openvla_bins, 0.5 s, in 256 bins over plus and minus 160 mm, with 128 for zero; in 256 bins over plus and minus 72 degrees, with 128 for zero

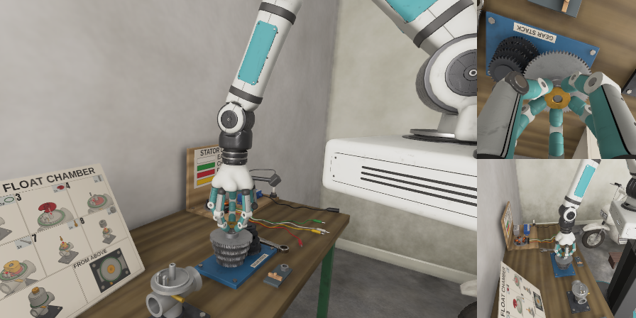R -15 155 700, -4 98 18, -94 2 -34, 28, tips 0 -21 146, 22 -7 146, 13 19 147, -13 18 146, -20 -6 146. Base. Camera 400, 4 -98 -18

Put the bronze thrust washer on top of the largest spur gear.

127 139 130 128 128 128 41 128 124 129 133 126 130 132 133 130 125 132 130 123 126 130 128 128 128
